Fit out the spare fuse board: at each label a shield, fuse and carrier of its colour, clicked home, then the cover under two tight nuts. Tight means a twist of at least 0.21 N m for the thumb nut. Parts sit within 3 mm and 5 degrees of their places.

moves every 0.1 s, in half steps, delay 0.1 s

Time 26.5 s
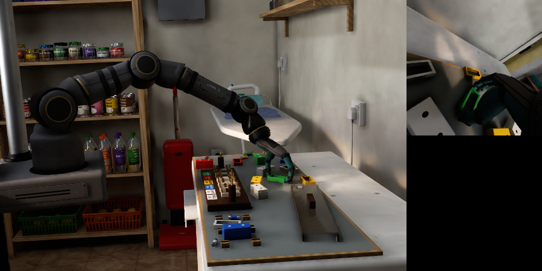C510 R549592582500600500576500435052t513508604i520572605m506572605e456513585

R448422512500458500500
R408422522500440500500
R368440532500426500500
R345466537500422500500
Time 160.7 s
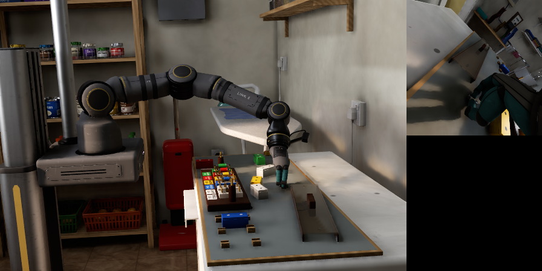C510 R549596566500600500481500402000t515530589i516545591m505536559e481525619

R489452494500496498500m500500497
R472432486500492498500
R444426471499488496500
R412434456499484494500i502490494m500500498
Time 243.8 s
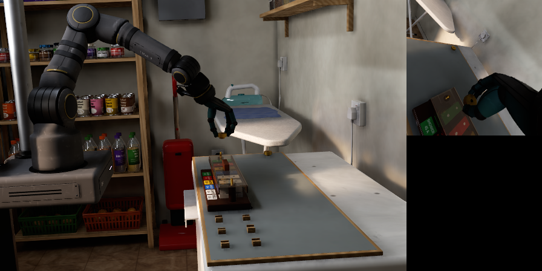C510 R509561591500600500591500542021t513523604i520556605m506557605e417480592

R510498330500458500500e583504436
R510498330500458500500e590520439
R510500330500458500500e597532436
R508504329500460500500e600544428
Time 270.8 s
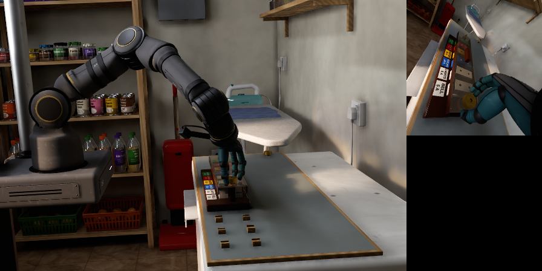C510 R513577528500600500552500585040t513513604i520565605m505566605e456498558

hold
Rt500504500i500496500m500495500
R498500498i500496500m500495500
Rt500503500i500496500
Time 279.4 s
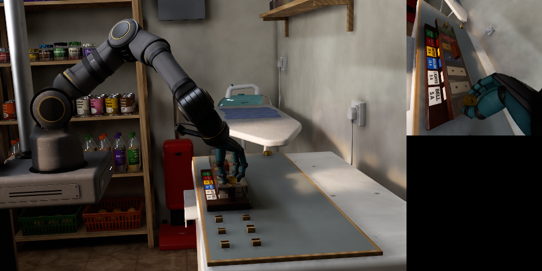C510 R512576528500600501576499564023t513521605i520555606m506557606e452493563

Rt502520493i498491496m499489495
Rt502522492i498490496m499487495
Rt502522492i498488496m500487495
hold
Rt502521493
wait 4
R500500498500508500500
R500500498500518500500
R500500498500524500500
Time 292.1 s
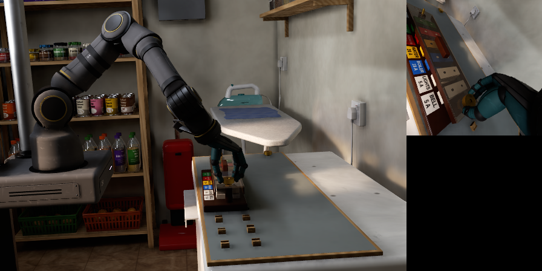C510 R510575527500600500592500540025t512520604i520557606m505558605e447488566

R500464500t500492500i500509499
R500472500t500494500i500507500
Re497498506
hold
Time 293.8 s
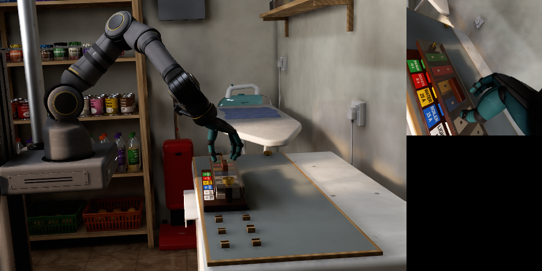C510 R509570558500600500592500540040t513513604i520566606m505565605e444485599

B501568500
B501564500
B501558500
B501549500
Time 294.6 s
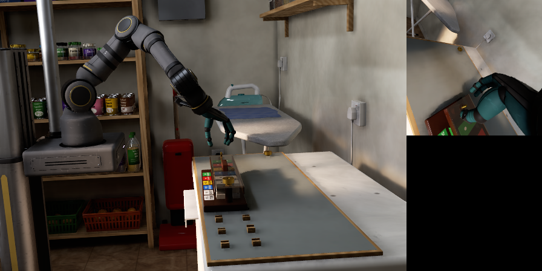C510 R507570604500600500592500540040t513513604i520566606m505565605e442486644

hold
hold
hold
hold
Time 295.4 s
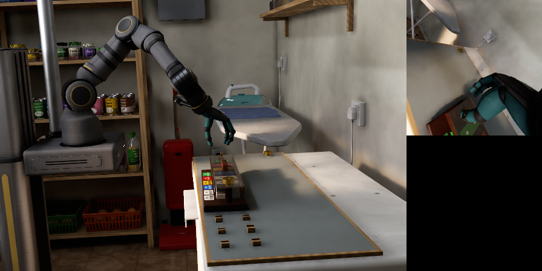C510 R508570605500600500592500539040t513513604i520565606m505565605e442485645

R561500580500514500500
R578500601500518500500
R587498617500520500500e501524561
R592498623500520500500e504532565
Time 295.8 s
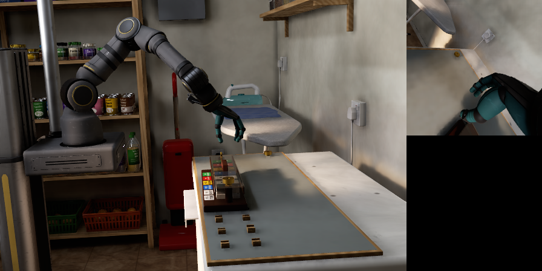C510 R517570618500600500595500532040t513513604i520565606m505565605e441486651

R594498628500520498500e508542566
R594500628500520498500
R594500628500522498500
R594506626500522498500
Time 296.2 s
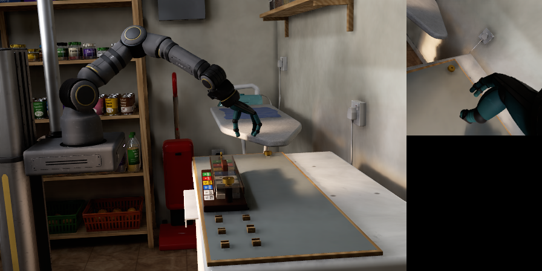C510 R532570638499600500598501521040t513513604i520565606m505566605e442492661

R592516623500522498500
R584538612500520498500
R571556594500520498500
R549566564500516498500
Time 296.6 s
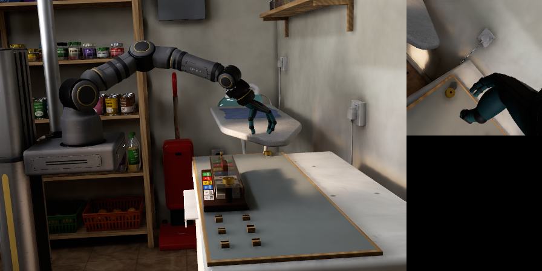C510 R546573657499600500600501509040t513513604i520565606m505566605e446505668

R529564537500512498500e519566511
R512546514e509540507
hold
hold
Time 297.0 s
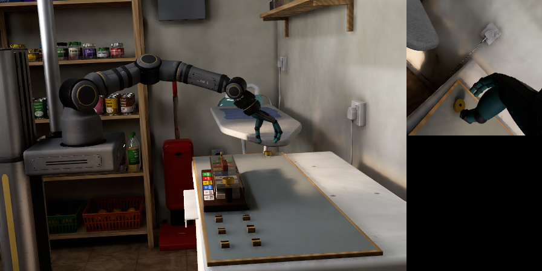C510 R551582664500600500600500503040t513513604i520565606m505566605e450516671

hold
hold
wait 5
R500516498
R500534498
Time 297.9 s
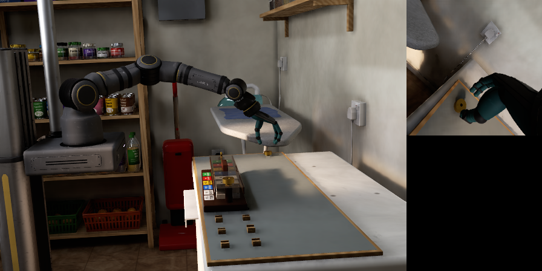C510 R551583664500600500600500503040t513513604i520565606m505566605e450517671

R500548498
R500550498
R498536498
R498522498
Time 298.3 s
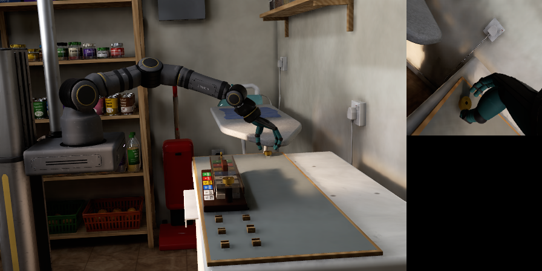C510 R551589664500600500600500503040t513513604i520565606m505566605e451520670

hold
hold
hold
R500498498
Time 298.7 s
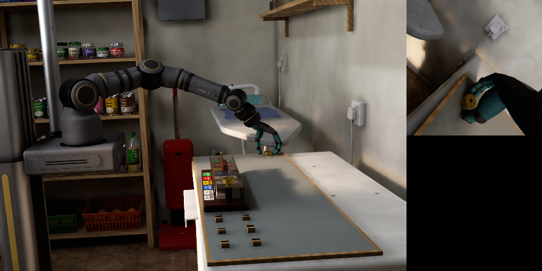C510 R551592664500600500600500503040t513513604i520565606m505566605e451521670

Rt500506500i500494500m500494500
Rt500511500i500488500m500489500
Rt500512500i500488500m500488500
Rt500502500i500498500m500499500
Rt501506498i500497498m500498498
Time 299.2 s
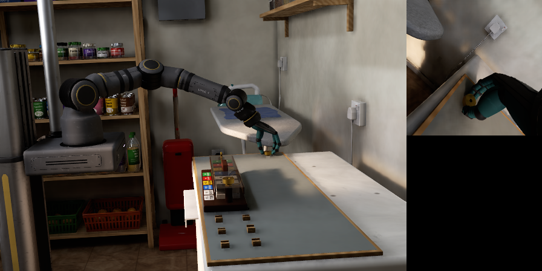C510 R551592664500600500600500503023t513521605i520557606m505557606e451521670

Rt501513496i499494497m500495497
Rt501516495i499492497m500493497
Rt501514496
Ri499492498m500493498
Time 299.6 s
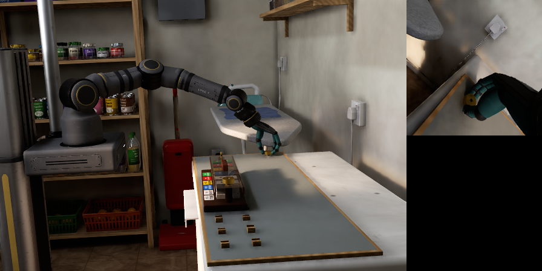C510 R551592664500600500600500503021t513523604i520556605m505556604e451521670

R500494498
R500482498
R500464498502496500500
R493436491500486502500
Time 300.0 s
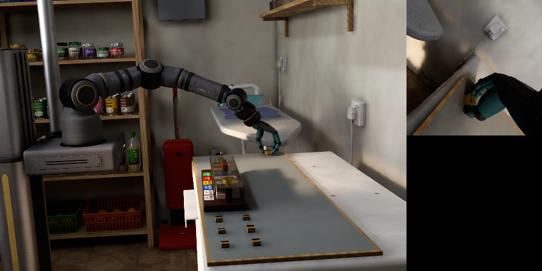C510 R551591664500600500600500503021t513523604i520556605m505556605e451520670

R484404475500472502500e488432484
R467388448500460500500e482408471
R444394415500452500500e479394454
R424422387502448500500e479398438
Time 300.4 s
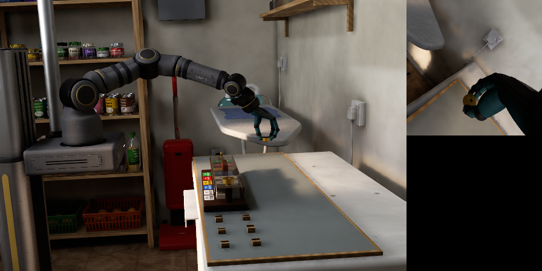C510 R548577660500600500598500518020t513523604i520556605m505556605e450511668

R411454367502446500500e485414429
R405478358502444500500
R401492353500444500500
R401498353500444500500
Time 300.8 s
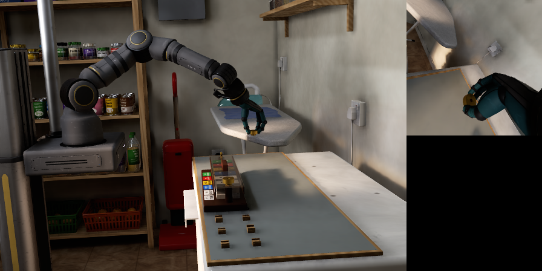C510 R535569639500600500589500546020t513523604i520556605m505556605e447496658

R399498353500446502500
R403500356500446502500e515498415
R406504360500448502500e519510418
R418508376502454500500e521520426
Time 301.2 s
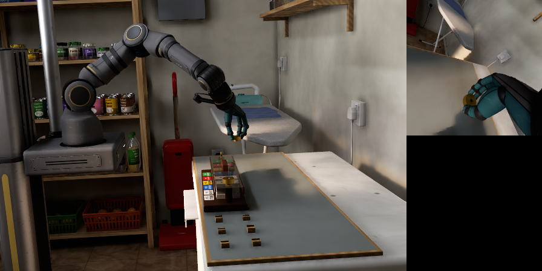C510 R519569616500600500571500570020t513523604i520556605m505556605e447492644

R434514403502464502500e520522438
R455516436502476502500
R477512466
hold
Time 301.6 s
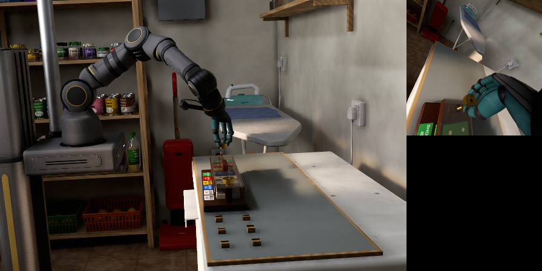C510 R509571601500600501556499583020t513523604i520556605m505556605e450495634

hold
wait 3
R498502498
R498504498
R498508498
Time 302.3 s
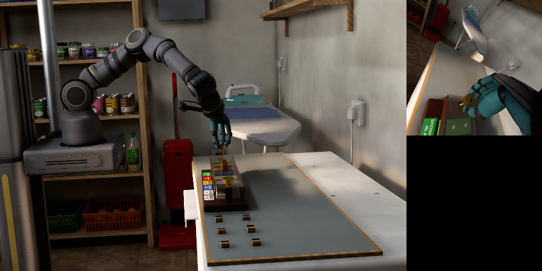C510 R508571600500600501555500583020t513523604i520556605m505556605e451495633

R500510498
R500510500
R500510500
R500510500
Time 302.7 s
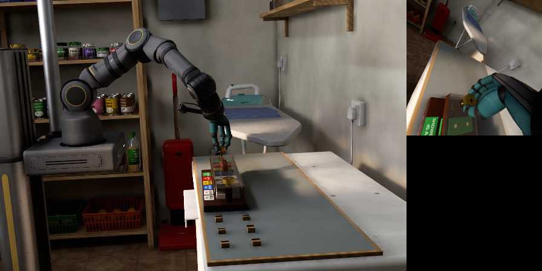C510 R508573600500600501555500583020t513523604i520556605m505556605e451496632

R500512500
R500514500
hold
R500506500
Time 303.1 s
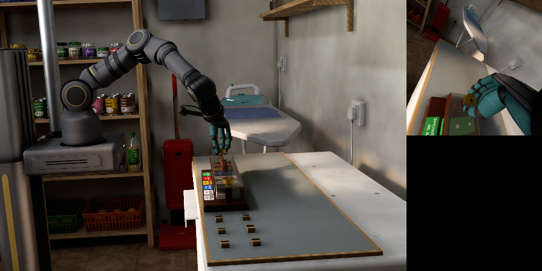C510 R508575600500600501555500583020t513523604i520556605m505556605e452497632

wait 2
Rt501507499i499496500m500496499
R500502500t501500500i500500501m500499500
Rt500499500i500501500m500501500
R494502501t500498500i500502499m500502500
R463502506t500498500i500502499m500502500
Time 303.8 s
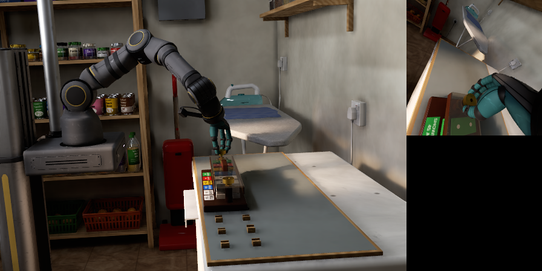C510 R508575600500600501555500583023t513521604i520557606m505557605e452497632

R436500506t500497500i500503500m500503500
R459500488t500493500i500507500m500506499
R508498459m500504499
R558500440m500505499e532556452
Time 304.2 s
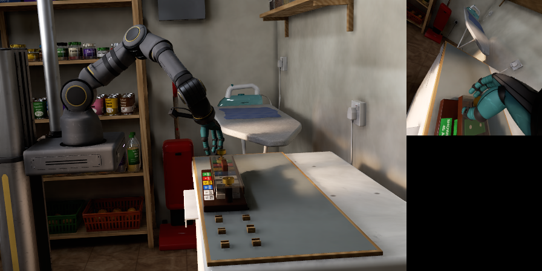C510 R502576600500600501555499583033t513517604i520562605m505565605e449493633

R578500439t500497500
R545502483i499500500m498493499
R499502532i497491500m500496500
R444498560i498493500
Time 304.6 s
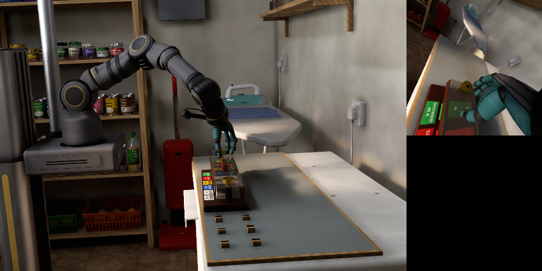C510 R511576594499600501555500583043t513514604i521570605m505569605e454501627

R419498550e466442549
R451498505m500499500e486478514
R507500465i500501500e511520479
R558500440i501502500e530554450
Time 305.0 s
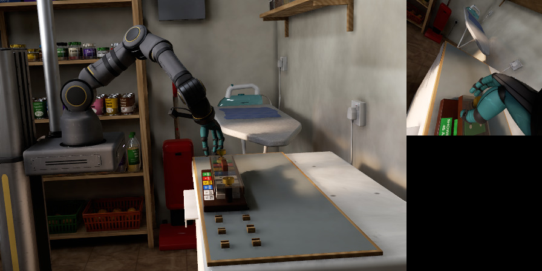C510 R502576600500600501556499583039t513513604i519563605m505567605e450493634

R576500439e533564444
R545502481m498491499
R499502532i497491500
R446500561i499493500m500499500
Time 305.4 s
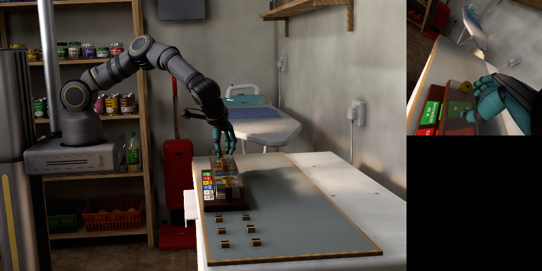C510 R511576594499600501555500583041t513513604i520568605m505566605e454501627

R419498550
R451498503i500497500
R508500463i500501500
R558500440
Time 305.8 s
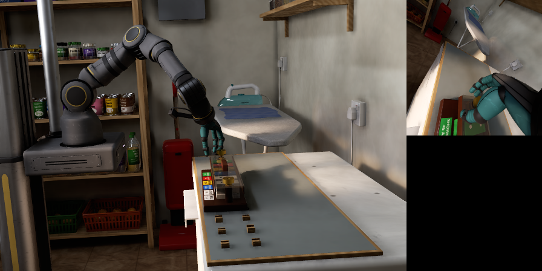C510 R502576600500600500556499583039t513513604i520563605m505566605e449493633

R576502441m499497500e535566447
R545502483m498491499e518532487
R499502532i498491500e495488530
R446498561i499493500m500499500e473448555
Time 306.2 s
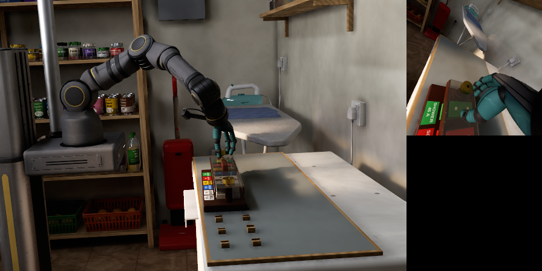C510 R511576594499600501555500583041t513513604i520568605m505566605e454501627

R418498548e466442547
R451498503
R508500463i500501500
R560500440
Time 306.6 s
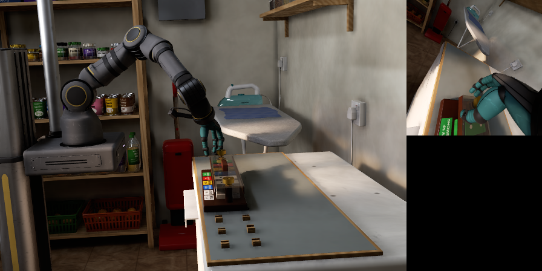C510 R502576600500600501556499583039t513513604i520563605m505566605e450494634

R578502441
R545502481m498491499
R503502531
R482498554i499494500m500499500
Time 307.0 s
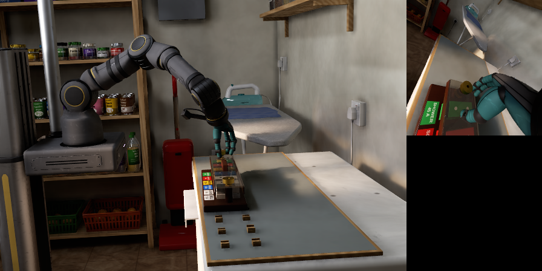C510 R511576594499600501555500583041t513513604i520568606m505566605e454501627

Ri500496499
Ri500499500m500501500
hold
Ri500502500
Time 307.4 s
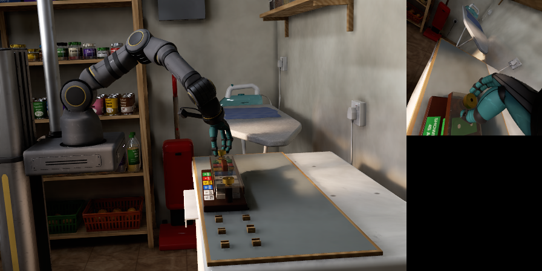C510 R508576600500600501556500583039t513513604i520564605m505565605e452497632

hold
hold
R500500500
R502500500
Re503506507
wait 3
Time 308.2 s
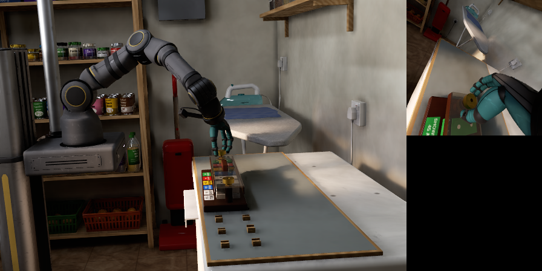C510 R509576600500600501555500583040t513513604i520565605m505566605e452497632

hold
R463500506
R436500508
R457500489
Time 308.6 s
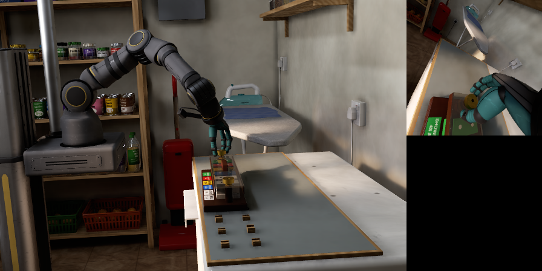C510 R506576601500600501555500583040t513513604i520565605m505566605e452497633

R508498463
R558500440
R576502441
R545502483i500499500m498492499e519530485
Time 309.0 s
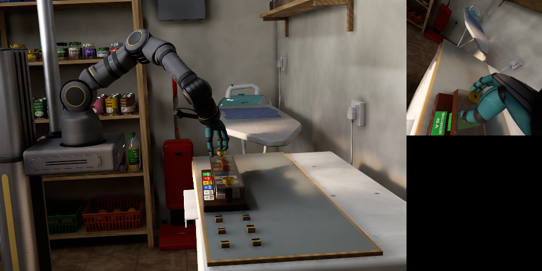C510 R507576597500600501555499584045t513513604i521571605m506571606e452497630

R499502534i498492500e495486532
R446498562i500495500m500499500e475450557
R420498548i500498500e466442549
R451498503
